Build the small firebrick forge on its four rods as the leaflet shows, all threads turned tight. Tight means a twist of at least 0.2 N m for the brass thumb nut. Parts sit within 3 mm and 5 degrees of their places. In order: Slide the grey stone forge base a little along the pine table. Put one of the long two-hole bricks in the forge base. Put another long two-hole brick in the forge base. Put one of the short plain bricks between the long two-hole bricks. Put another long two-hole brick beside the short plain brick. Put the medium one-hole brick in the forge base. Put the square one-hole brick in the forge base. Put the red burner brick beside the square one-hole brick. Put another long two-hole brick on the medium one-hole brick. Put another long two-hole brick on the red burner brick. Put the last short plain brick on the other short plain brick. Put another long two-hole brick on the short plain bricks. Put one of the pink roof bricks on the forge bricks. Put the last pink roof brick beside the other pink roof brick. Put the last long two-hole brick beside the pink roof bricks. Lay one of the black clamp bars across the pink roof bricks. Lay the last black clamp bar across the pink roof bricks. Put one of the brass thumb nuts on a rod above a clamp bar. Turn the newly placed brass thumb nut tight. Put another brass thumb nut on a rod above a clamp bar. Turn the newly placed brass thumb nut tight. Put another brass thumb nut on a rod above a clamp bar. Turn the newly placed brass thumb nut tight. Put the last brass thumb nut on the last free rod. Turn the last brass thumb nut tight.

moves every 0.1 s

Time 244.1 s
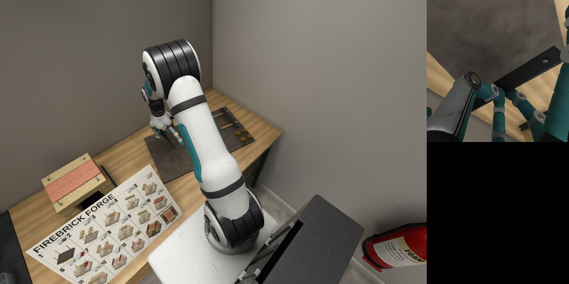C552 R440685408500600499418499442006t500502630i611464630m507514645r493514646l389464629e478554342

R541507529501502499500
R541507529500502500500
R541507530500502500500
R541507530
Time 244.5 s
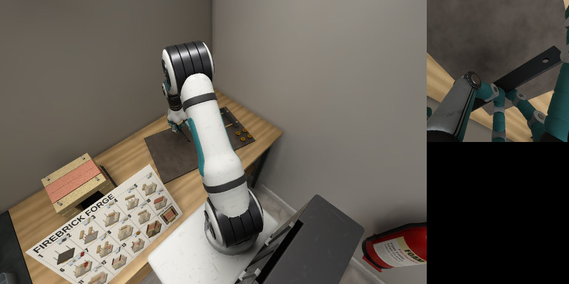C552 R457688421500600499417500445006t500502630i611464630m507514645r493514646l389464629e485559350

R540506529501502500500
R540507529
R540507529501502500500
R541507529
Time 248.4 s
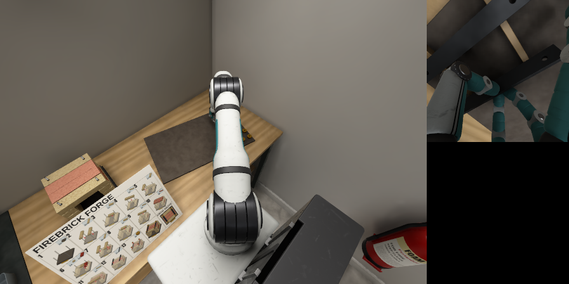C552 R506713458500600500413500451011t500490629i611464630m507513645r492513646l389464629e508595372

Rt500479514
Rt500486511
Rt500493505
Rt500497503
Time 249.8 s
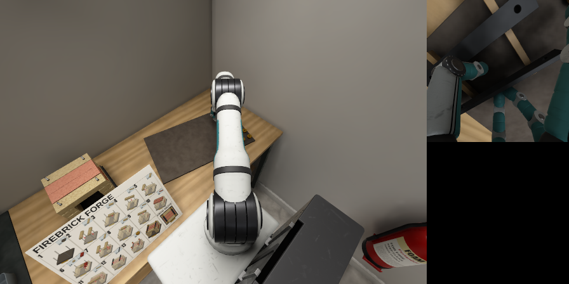C552 R508713459500600500413500451030t500463647i611464630m507514645r492514646l389464629e509596373

R503499500
hold
hold
hold
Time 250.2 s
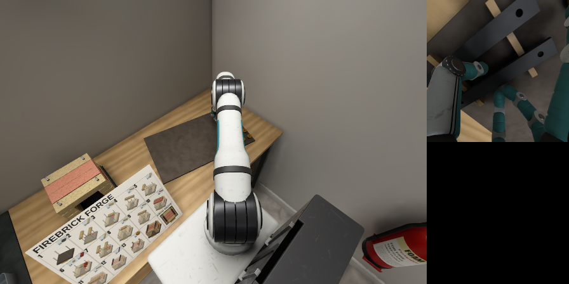C552 R509713460500600500413500451030t500463647i611464630m507514645r492514646l389464629e509597373

hold
Rt500504500i502499499m507506501r493506501l499500500
Rt500508500
Rt500510500i501500500l499500500
Rt500501499i499501501m501500500r499500500l501500501
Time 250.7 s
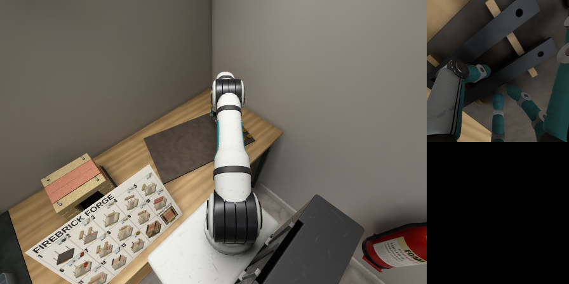C552 R509713460500600500413500451035t500470647i613463628m513519646r487519646l387463629e509597373

Rt500504497i496502504m497495497r503495497l504501504
Rt500503500i500500501m501501500r499501500l500500501
R501499499t500505499i500500501m499498499r501499499l500500501
R502499500t500510497i496501504m497495498r503495498l502501501
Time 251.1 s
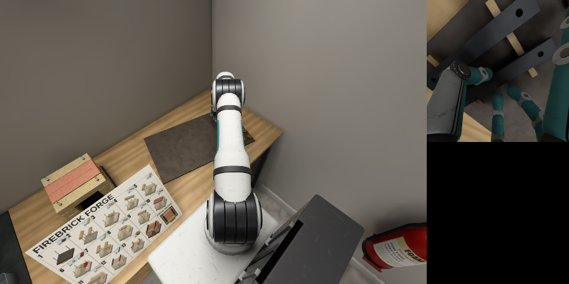C552 R509713460500600500413500451030t500474646i612464630m513518645r487518645l388464630e509597373

R502498500t500515493i494502505m492489494r508489494l505502505
R502498500t500511495i494502505m495492496r506492496l506502505
R501499499t500493504i504498496m505507503r495507503l496499497
R501502499
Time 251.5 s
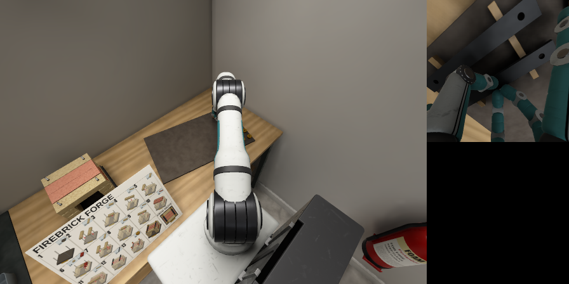C552 R510713460500600500413500451009t500487640i607466635m508510641r493510641l393465634e510597373

R500503499i506498495
R500506498m505507504r494507504l498499498
R499507497m505507504r494507504
R499507497m506508505r493508505
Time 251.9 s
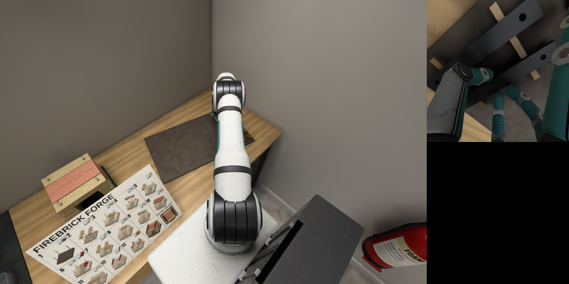C552 R510713461500600500413500451026t500475646i613463629m511515643r490515643l387463629e510598374

Rm506509505r492510505
Rm507510506r491510506
Rm508511506r490511506
R499504497t500498500m509514506r494507503
R500499497m510516507r501499499
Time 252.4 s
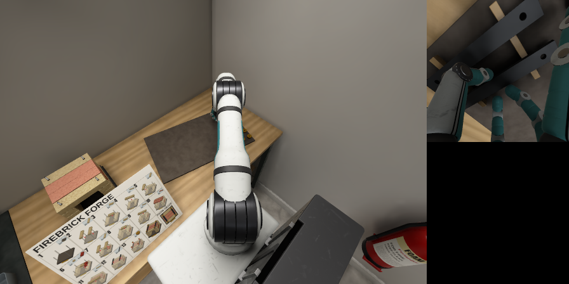C552 R510713461500600500413500451035t500475646i613463630m512515643r481525649l387463629e510598374

R500497497m510517507r503497498
R500495498m501503501r503497498
Rm496494498r502498499
Rm495492497
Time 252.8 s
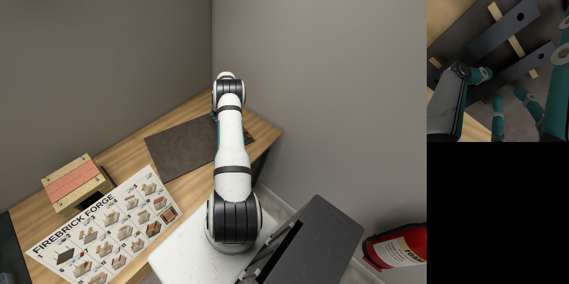C552 R510712460500600500413500451042t500473646i613463630m519527649r484522647l387463629e510597373

hold
hold
R500504499
R500508499
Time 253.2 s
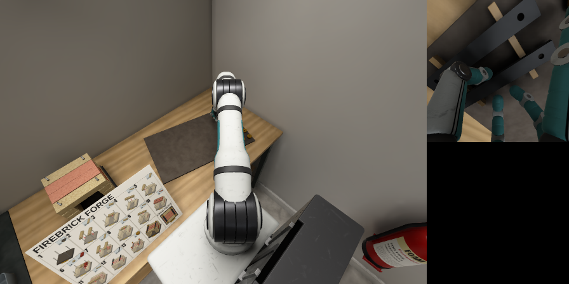C552 R510713460500600500413500451038t500473646i613464630m516522647r484522647l387463629e510598373

R500506499
R500501499
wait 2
Rt500501501m498498500r501498500
Rt500505501m496495500r503495500
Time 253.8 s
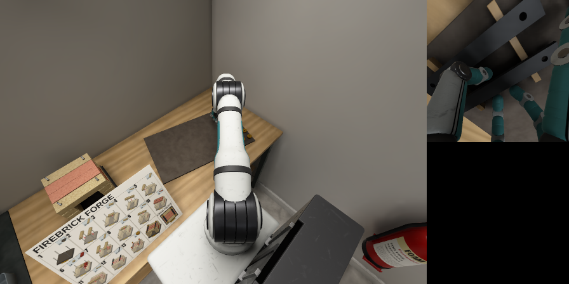C552 R510715460500600500413500451037t500473647i613464630m516522647r484521647l387463629e510599373

Rt500508500m495492500r505493500
Rm497495500r503495500
Rt500506499m496494499r504495499
Rt500504498m498497498r502497498
Rt500509495i498501502m495493495r505493495l502501502
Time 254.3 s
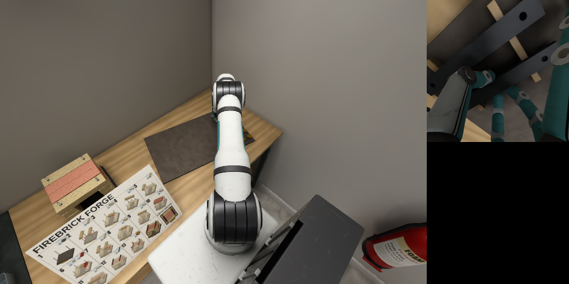C552 R510715460500600500413500451024t500480647i613464630m512516648r488516647l387463629e510599373

Rt500514492i495502505m493489493r507490493l505502505
Rt500515492i492502507m492489493r507489493l507502506
Ri492502506l507502506
Ri493502506m494489494l506502505
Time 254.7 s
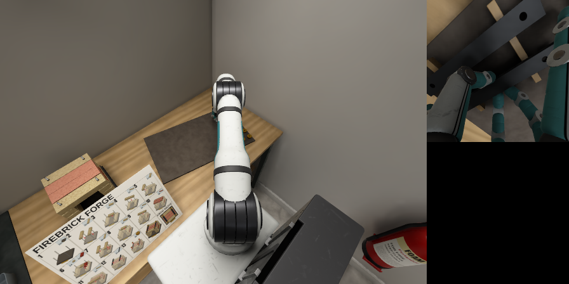C552 R510715460500600500413500451022t500481646i606466636m510516646r489516646l393465635e510599373

Ri495502504l506502505
Ri494502504
Ri503499498r505489494l497499498
Ri503499498l497499498
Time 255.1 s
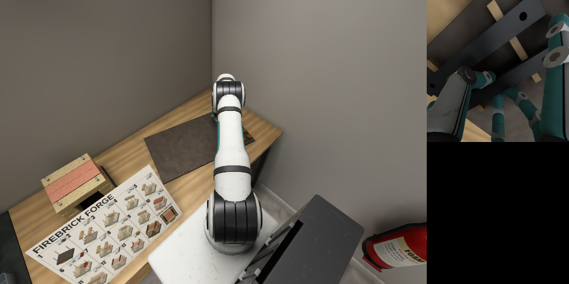C552 R510715460500600500413500451022t500481646i600468640m510516646r489516646l398467638e510599373

Ri503499498
Ri503499498l497499498
Ri503499498
Rl497499498
Ri503499498l497499498
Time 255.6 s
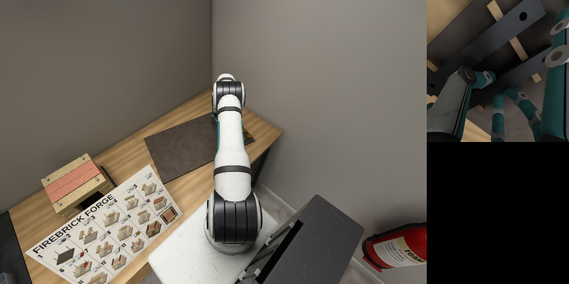C552 R510715460500600500413500451022t500481646i605466636m510516646r489516646l394466636e510599373

hold
hold
hold
R497483496
R491470492
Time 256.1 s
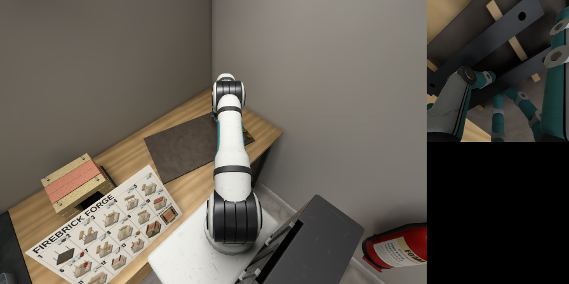C552 R510715460500600500413500451022t500481646i605466636m510516646r489515646l393465635e510597373

R478465484501499500500
R466472473500498500500
R458478468500498500500
R457485466500498500500
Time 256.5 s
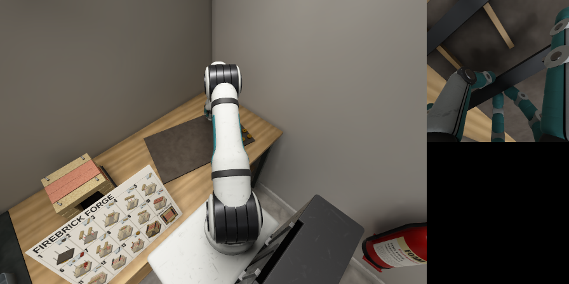C552 R497702451500600501414500449022t500481646i605466636m510516646r489515646l394465635e503580367

R456488465500498500500
R456488465499498500500
R456487465499498500500
R456488466500498500500
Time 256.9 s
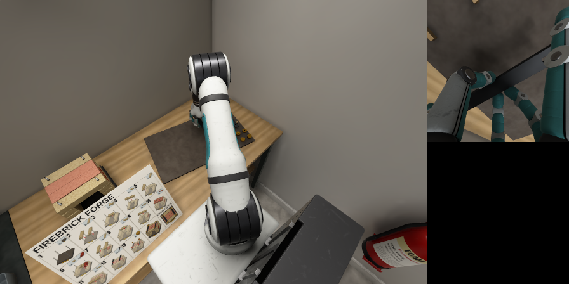C552 R478697436500600500415501447022t500481646i605466636m510516646r489515646l394465635e494569360

R455488466500498500500
R455488466499498501500
R456487465499498501500
R457488465500498500500
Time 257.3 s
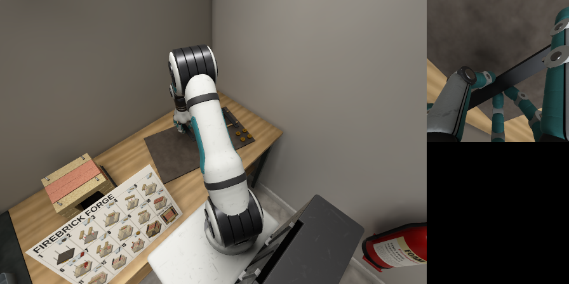C552 R459693422500600500417500445022t500481646i605466636m510516646r489515646l394465635e485561352

R456488466500498500500
R456488466500498500500
R456488466499498501500
R456488466499498501500
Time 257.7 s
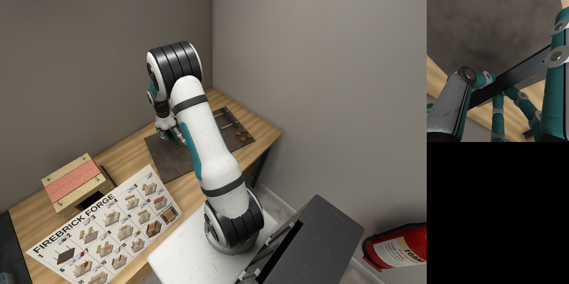C552 R440688408500600500418501442022t500481646i605466636m510516646r489515646l394465635e477556343

R456488466500498500500
R456488466500498500500
R457488466500498501500
R457487467500498501500
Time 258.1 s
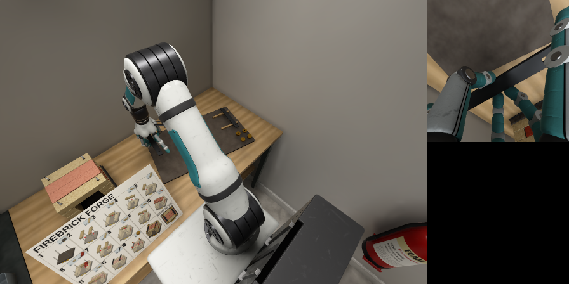C552 R420683394500600501420501440022t500481646i605466636m510516646r489515646l394465635e470553335

R457488467499498500500
R456488467499498500500
R457489466500498501500
R457488466500498501500
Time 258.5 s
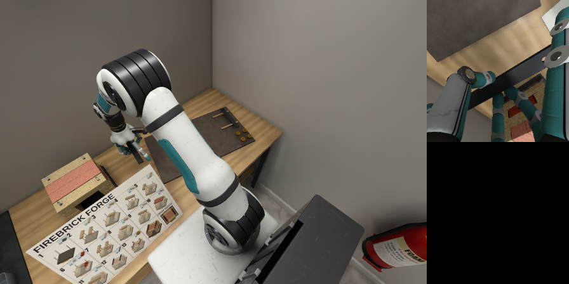C552 R401679379500600501422501438022t500481646i605466636m510516646r489515646l394465635e463553327

R457488466499498500500
R457488467499498500500
R457488467500498501500
R457488467500498501500
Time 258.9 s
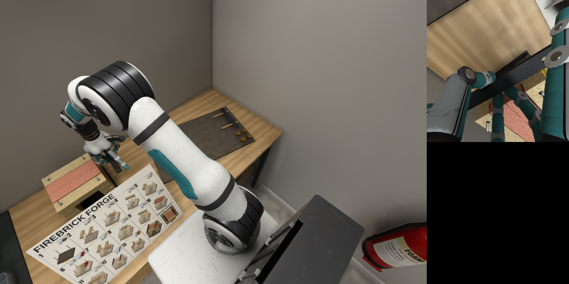C552 R385675367501600500424501436022t500481646i605466636m510516646r489515646l394465635e455555321

R457488467500498501500
R457488467500498500500
R457488467500498500500
R457488467499498501500
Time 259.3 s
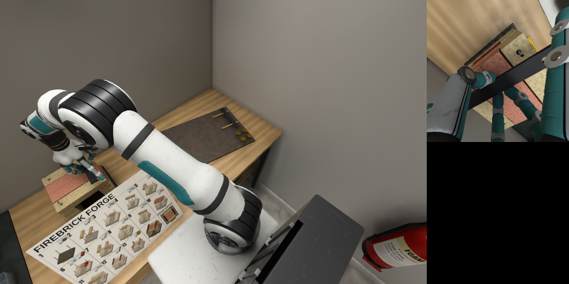C552 R363670351501600501426501433022t500481646i605466636m510516646r489515646l394465635e446561315

R457487467499498501500
R457488466500498501500
R458493466500498501500
R461500469500498501500
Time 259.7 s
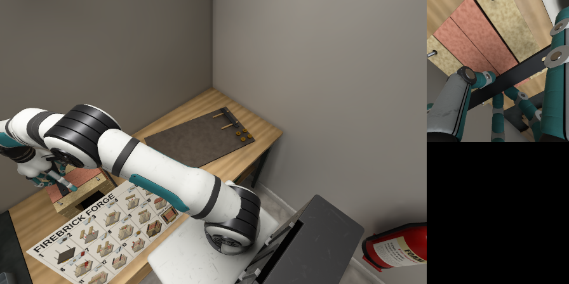C552 R346666338500600500427500431022t500481646i605466636m510516646r489515646l394465635e437571309

R473512479
R488520490500499500500
R498515498
hold
